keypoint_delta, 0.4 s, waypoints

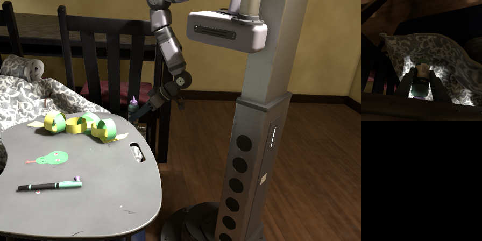R -150 561 1221, -69 70 16, -23 0 -97, 41. Camera 1108, 3 42 91, 100 -8 0

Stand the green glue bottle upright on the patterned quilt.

R498552501500503495502502504
